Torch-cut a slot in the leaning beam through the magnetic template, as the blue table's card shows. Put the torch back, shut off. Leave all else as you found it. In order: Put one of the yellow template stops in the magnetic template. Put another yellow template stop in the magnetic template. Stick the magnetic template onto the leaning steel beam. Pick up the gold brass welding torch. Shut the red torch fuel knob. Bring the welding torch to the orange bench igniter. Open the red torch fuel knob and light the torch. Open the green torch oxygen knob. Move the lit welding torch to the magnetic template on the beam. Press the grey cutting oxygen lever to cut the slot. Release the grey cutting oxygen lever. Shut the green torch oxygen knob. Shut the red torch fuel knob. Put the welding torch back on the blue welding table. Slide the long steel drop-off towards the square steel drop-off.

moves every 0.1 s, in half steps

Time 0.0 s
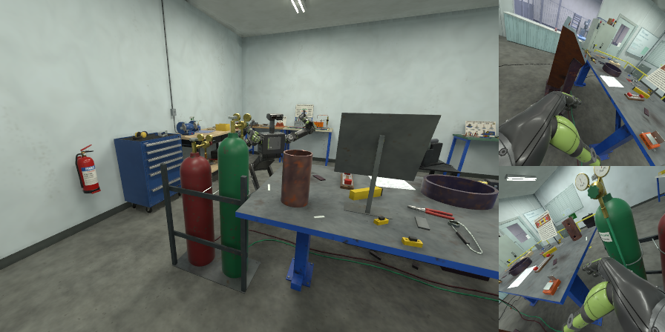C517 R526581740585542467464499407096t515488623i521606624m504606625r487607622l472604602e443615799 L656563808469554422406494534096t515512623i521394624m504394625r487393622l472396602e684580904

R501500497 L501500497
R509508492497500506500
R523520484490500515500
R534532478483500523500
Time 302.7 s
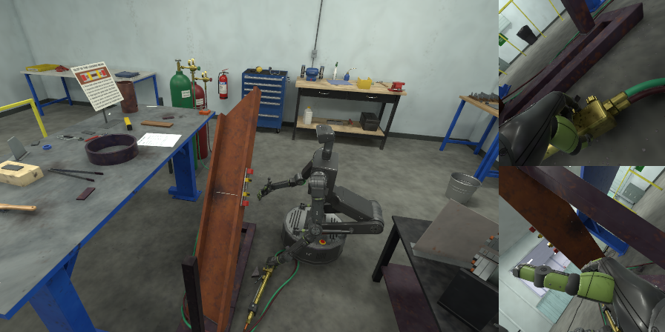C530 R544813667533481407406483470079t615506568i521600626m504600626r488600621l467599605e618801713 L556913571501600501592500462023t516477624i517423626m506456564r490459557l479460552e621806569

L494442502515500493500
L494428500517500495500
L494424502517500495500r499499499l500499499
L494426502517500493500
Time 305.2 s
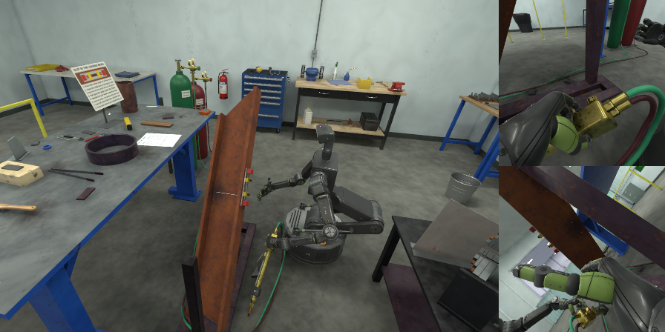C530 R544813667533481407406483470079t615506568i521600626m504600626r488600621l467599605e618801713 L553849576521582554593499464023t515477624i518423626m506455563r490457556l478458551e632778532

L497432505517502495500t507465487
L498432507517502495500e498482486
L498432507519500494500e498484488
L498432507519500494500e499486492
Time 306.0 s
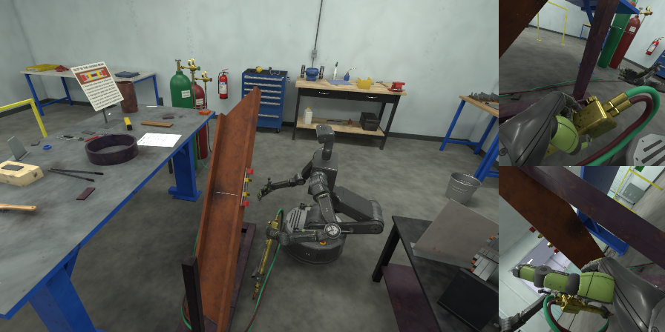C530 R544813667533481407406483470079t615506568i521600626m504600626r488600621l467599605e618801713 L553823580529562573593499464023t515477624i518423626m506455563r490457556l478458551e632772528

L501442510523500493500t509465487e499498498
L501444510523500493500e498502501
L501446510521500493500e498502501
L502450512521500493500e498502501
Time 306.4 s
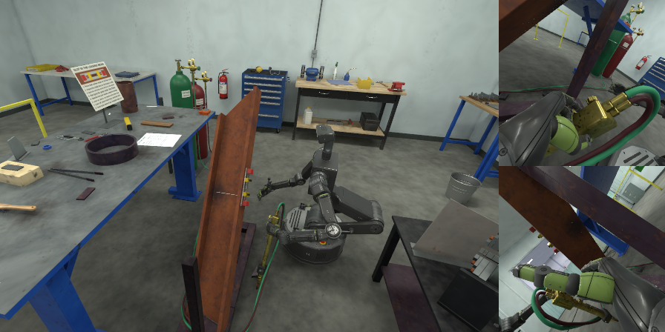C530 R544813667533481407406483470079t615506568i521600626m504600626r488600621l467599605e618801713 L553812582532548582593500464023t515477624i518423626m506455563r490457556l478458551e632772528

L502456512523502493500e497506503
L502458512523500493500e497508505
L502462514522500491500e500508506
L502466514522500491500e498510507
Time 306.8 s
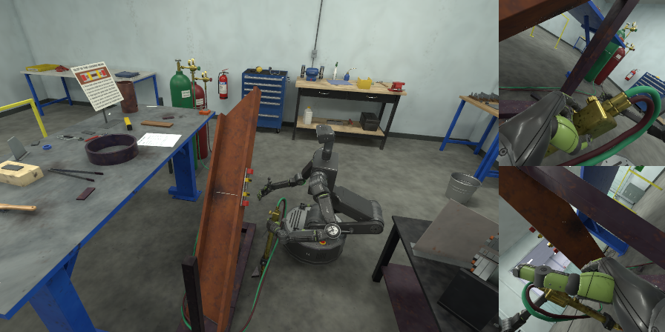C530 R544813667533481407406483470079t615506568i521600626m504600626r488600621l467599605e618801713 L554805585535532588593499464023t515477624i517423626m506455563r490457556l478458551e632773529

L502470514523500493500e499514509
L504474513521500493500t510465486e501516510
L505476515521500493500e502516512
L504478518521500493500e499516511
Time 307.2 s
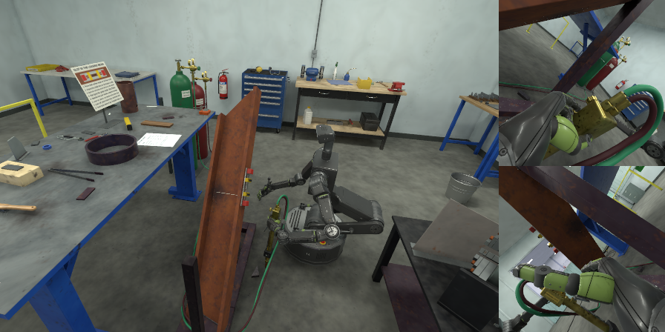C530 R544813667533481407406483470079t615506568i521600626m504600626r488600621l467599605e618801713 L555801588536517592593499463023t515477624i517423626m506455563r490457556l478458551e632777531

L503472522521502493500e497514509
L501464529519502494500e494510506
L498458532513504496500t504466487
L495458531508506498500
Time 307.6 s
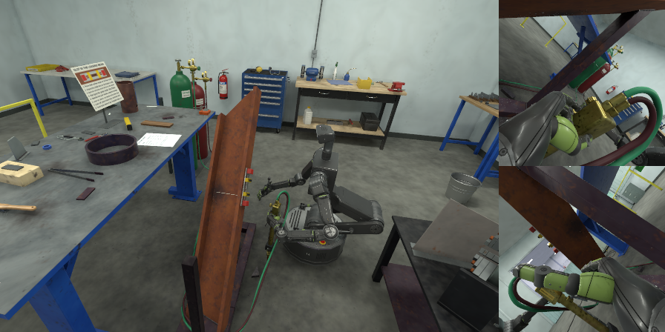C530 R544813667533481407406483470079t615506568i521600626m504600626r488600621l467599605e618801713 L555795594539505592592499461023t512477624i517423626m506455563r490457556l478458551e631779532

L496462527
L496470520504502501500
L499480511
Lt511467488
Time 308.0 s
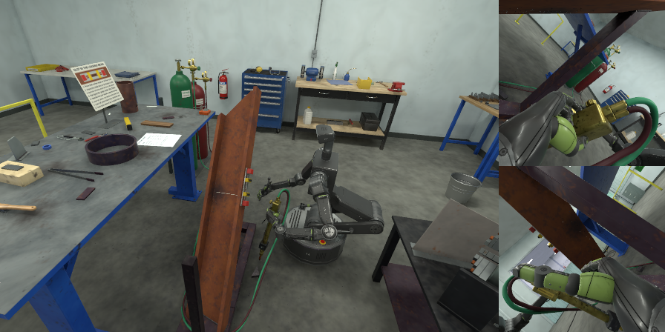C530 R544813667533481407406483470079t615506568i521600626m504600626r488600621l467599605e618801713 L554791597541503591591500459022t505476623i518423626m506455563r490457556l478458551e629778532

hold
hold
hold
hold
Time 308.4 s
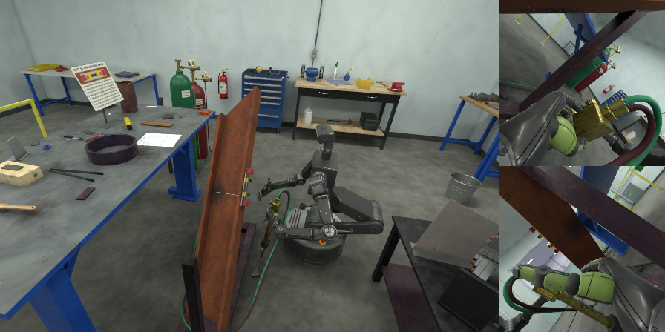C530 R544813667533481407406483470079t615506568i521600626m504600626r488600621l467599605e618801713 L554791597541503591591499459022t504476623i517423626m506455563r490457556l478458551e629778532

hold
hold
hold
hold
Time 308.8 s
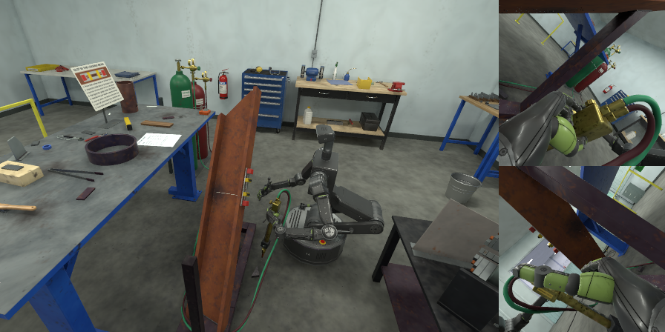C530 R544813667533481407406483470079t615506568i521600626m504600626r488600621l467599605e618801713 L554791597541503591591499459022t504476623i517423626m506455563r490457556l478458551e629778532

hold
hold
hold
hold
